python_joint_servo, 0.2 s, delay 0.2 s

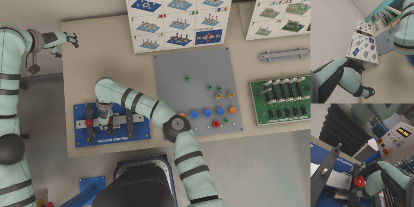R joints 78 12 -72 53 145 -104 -67, 435 57 61, 0 1 -100, -87 49 0, 31, tips 13 17 104, 20 61 106, 5 61 105. L joints 91 31 -43 36 118 -95 -12, 663 123 296, 0 0 -100, -49 87 0, 50, tips 13 -8 105, 20 -71 106, 5 -71 106. Torso joints 299. Base. Camera 308 -125 1042, 17 -2 -99, -15 -99 0
right.servo_j([1.367, 0.207, -1.248, 0.930, 2.526, -1.814, -1.164])
right.gripper.move(0.031)
right.move_thumb(0.013, 0.017, 0.104)
right.move_index(0.020, 0.061, 0.106)
right.move_middle(0.005, 0.061, 0.105)
left.servo_j([1.589, 0.546, -0.749, 0.624, 2.063, -1.653, -0.206])
left.gripper.move(0.050)
left.move_thumb(0.013, -0.008, 0.105)
left.move_index(0.020, -0.071, 0.106)
left.move_middle(0.005, -0.071, 0.106)
torso.move(0.299)
base.move(0.000, 0.000, 0.000)

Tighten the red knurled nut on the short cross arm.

right.servo_j([1.392, 0.148, -1.251, 0.838, 2.576, -1.938, -1.222])
left.servo_j([1.589, 0.545, -0.748, 0.622, 2.063, -1.653, -0.207])
left.move_index(0.020, -0.071, 0.105)
